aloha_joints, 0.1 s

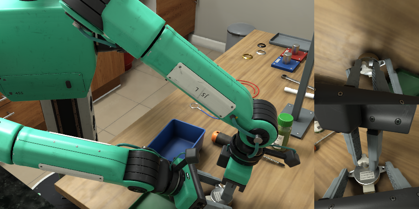R joints 84 -22 -104 59 -60 21 -33, 504 448 22, -4 85 -52, 100 5 1, 73. L joints 123 -8 130 104 58 63 -9, 505 464 37, -8 -14 -99, 89 -46 0, 22. Torso joints 575. Camera 1007 267 641, -82 6 -58, 8 100 -1
[2.140, -0.147, 2.272, 1.809, 1.010, 1.091, -0.165, 0.20, 1.471, -0.375, -1.812, 1.032, -1.051, 0.370, -0.584, 0.67, 0.575]

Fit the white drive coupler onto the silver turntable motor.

[2.144, -0.149, 2.270, 1.811, 1.008, 1.095, -0.165, 0.11, 1.471, -0.377, -1.815, 1.028, -1.052, 0.372, -0.582, 0.59, 0.575]
